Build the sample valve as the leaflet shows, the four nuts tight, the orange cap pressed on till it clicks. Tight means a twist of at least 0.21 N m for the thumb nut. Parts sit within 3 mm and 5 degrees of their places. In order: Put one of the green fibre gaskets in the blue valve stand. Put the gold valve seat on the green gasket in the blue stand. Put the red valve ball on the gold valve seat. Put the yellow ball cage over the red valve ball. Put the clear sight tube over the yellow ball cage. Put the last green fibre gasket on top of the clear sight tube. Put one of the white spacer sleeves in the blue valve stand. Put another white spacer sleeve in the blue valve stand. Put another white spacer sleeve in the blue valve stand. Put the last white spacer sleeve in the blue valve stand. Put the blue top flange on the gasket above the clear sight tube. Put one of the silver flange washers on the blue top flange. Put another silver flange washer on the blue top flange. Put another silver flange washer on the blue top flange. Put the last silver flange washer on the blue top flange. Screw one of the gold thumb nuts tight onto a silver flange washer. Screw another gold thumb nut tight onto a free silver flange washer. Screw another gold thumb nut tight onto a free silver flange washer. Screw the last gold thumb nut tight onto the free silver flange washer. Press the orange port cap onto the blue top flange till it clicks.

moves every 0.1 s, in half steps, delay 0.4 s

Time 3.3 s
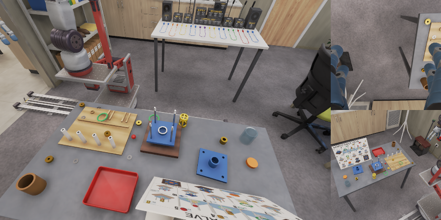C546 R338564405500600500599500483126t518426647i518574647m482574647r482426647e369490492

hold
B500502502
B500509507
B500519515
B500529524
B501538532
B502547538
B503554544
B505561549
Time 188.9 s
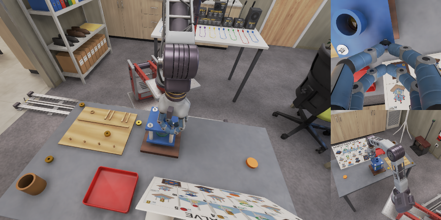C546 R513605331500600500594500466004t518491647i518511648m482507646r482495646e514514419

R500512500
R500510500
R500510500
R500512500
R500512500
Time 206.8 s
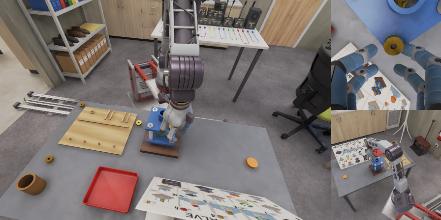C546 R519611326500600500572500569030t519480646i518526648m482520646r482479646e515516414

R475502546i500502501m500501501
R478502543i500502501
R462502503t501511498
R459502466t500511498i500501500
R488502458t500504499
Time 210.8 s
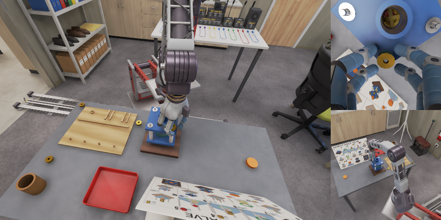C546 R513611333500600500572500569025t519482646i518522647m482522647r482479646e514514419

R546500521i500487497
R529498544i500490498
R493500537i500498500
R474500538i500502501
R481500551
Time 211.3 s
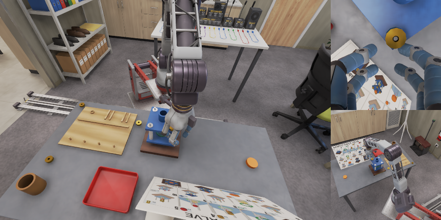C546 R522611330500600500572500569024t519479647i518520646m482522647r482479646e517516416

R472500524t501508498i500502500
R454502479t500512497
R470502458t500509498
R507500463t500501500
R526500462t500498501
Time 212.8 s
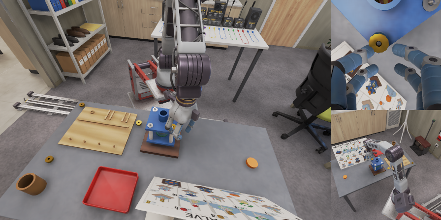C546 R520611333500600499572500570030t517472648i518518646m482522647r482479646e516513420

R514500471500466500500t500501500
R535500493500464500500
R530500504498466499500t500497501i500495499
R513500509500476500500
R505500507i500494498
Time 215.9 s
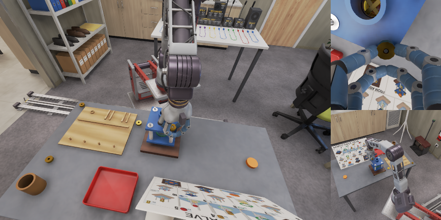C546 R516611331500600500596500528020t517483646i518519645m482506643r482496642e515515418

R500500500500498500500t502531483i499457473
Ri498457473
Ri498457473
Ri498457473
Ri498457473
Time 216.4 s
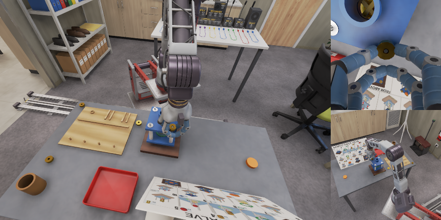C546 R516611331500600500598500522020t517483646i518519645m482506643r482496642e515515418

Rt501526487i498464480m500472482r500527482
Rt500510496i499485494m500488494r500511494
Rt500499500i500500501m500499500r500501500
Rm500501500r500499500
Rt500499500i500501500
Rm500500499r500500499
Rt500498500i500501499m500501500r500499500
Rt501493500i500506500m500509501r500491501
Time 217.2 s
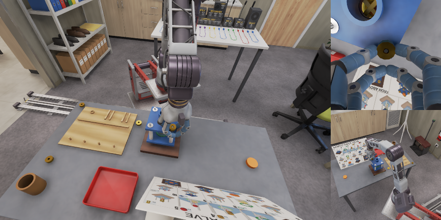C546 R516611331500600500597500524025t517480646i518521647m482508644r482494643e515515418

Rt501489500i500510500m500517502r500482503
Rt501492501m500517503r500482503
Rt500497500i500504500m500512502r500486502
Rt500502500i500499500m500506501
R500498500t500502500
R498478499m500502500
R494456499500502500500
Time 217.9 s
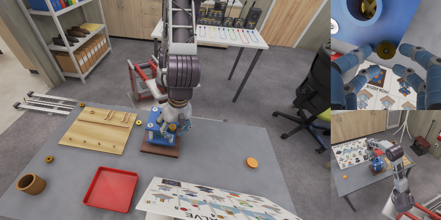C546 R516611331500600500597500524044t518470647i518530646m482523646r482478646e515515417

R474444498500504500500
R450450497500508500500
R416466493500512500500r500499500
R388484491500516500500
R367506489500520500500
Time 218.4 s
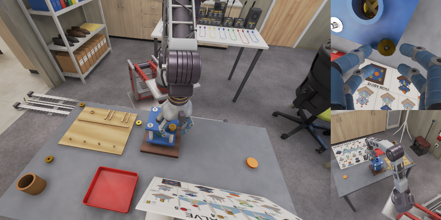C546 R514604331500600500597500523041t518472647i518529646m482528646r482473646e514514419

R359520491500522500500
R357532491500522500500
R360538490499522502500
R361544491501520503500
R363546491501520503500
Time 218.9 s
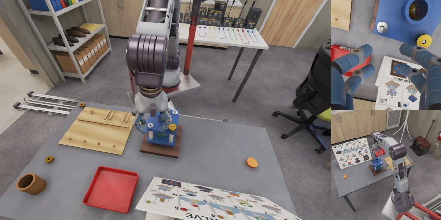C546 R486601328500600500600500508041t518472647i518529646m482528646r482472646e504516416

R363550491500520500500
R364552490499522502500
R364556490499520502500
R366558491499520502500
R368558491499520502500
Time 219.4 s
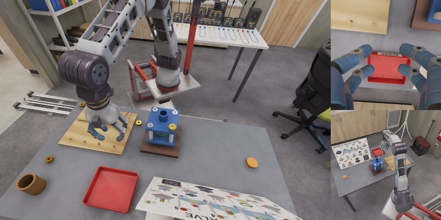C546 R455611324500600501600500492041t518472647i518529646m482528646r482472646e488525406

R369560490499520502500
R370560491499520502500
R374560492499520502500
R387554492499518502500
R403548493499514502500
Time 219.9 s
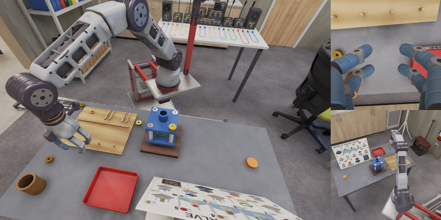C546 R417626320500600500596500473041t518472647i518529646m482528646r482472646e468543395

R424538495500512500500
R444528496500508500500
R470516496499504502500
R489506499499502502500
hold
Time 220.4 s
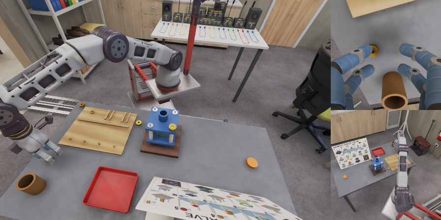C546 R390639318500600500591500459041t518472647i518529646m482528646r482472646e451568389

hold
hold
R500502496
R499504493
R500512491
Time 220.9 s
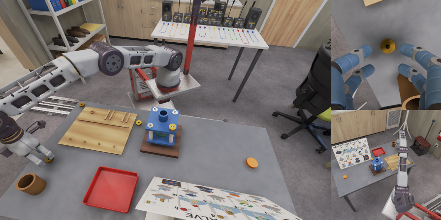C546 R387641317500600500590500457041t518472647i518529646m482528646r482472646e448574388

R500516491500498500500
R501524494
R500528496
R501526498
R501522498
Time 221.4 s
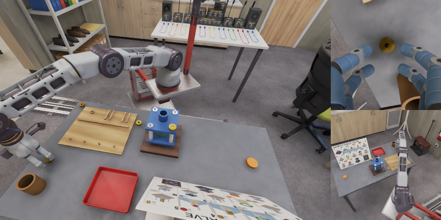C546 R387643315500600500591500458041t518472647i518529646m482528646r482472646e448577386

R500514500
R498512499
hold
hold
hold
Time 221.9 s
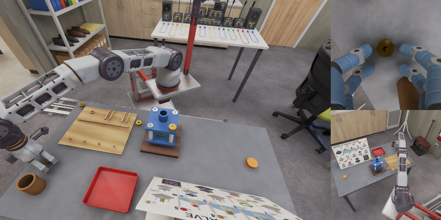C546 R387649315500600500591500458041t518472647i518529646m482528646r482472646e448579386

Rt500503500i500497500m500497500r500502500
Rt500507500i500494500m500494500r500506500
Rt500510500i500491500m500491500r500509500
Rt500511500i500489500m500489500r500511500
Rt500505500i500489500m500489500r500511500
Rt500500499i500501500m500496500r500504500
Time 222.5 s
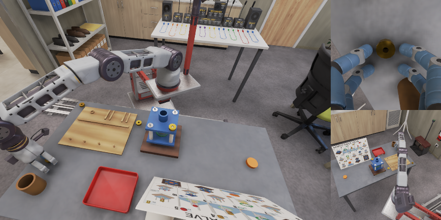C546 R386649315500600500591500458033t518476647i518525646m482524646r482475646e448579386

Rt500499499m500496500r500504500
R500502500t500507498i500493498m500496499r500503499
Rt500513496i500483495m500488495r500512495
Rt500518494i500475491m500481491r500519491
Rt500518493i500474489m500483491r500518491
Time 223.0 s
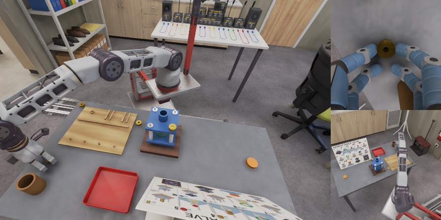C546 R387649315500600500591500458025t518480647i518522647m482515646r482485646e448579386

R500500500r500512494
R500494500m500488494
R502488501
R513472502
R527460505500502500500
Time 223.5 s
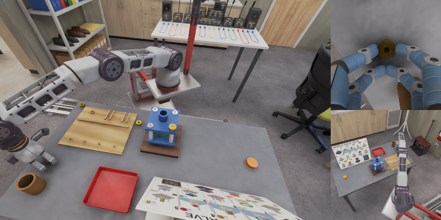C546 R387649315500600500591500458021t518483646i518520647m482505643r482494643e448579386

R553446506500504500500
R578442510500508500500
R605436513500510500500
R617438517500510500500
R625440518500510500500
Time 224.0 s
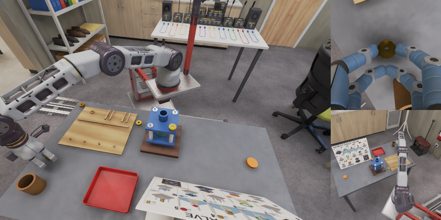C546 R392642316500600500590500457021t518483646i518520647m482505643r482494643e451569388

R625442518500510500500
R627442519501510498500
R628444517501510498500
R628448517501510498500
R630450518501510498500
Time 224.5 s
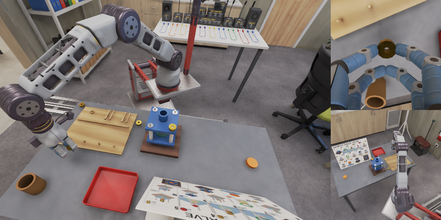C546 R421627321499600499586500449021t518483646i518520647m482505643r482494643e471540397

R630450518501512498500
R630450518501512498500
R628456517501510498500
R623458517501510498500
R609466515501510498500
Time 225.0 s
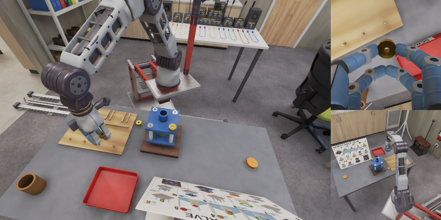C546 R457613328499600499580500440021t518483646i518520647m482505643r482494643e490523408

R592472513501508498500
R572484509501506498500
R552492508
R528500503500502500500
hold
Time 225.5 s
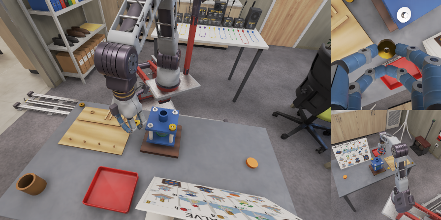C546 R484604333500600500575500434021t518483646i518520647m482505643r482494643e503515419

hold
hold
hold
R501500503
R504502506
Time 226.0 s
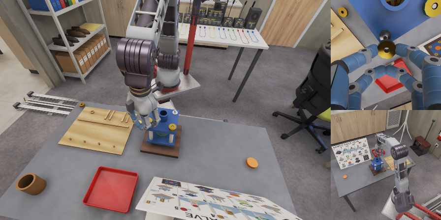C546 R489604333500600500574500433021t518483646i518520647m482505643r482494643e506514421

R507502508
R507504508
R505504507
R504504506
R502506505
R501510503
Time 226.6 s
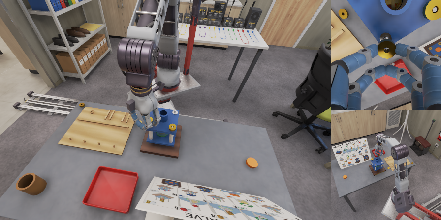C546 R490605335500600500574500433021t518483646i518520647m482505643r482494643e507513422

R500512500
R500512500
R500512500
R500512500
R500512500
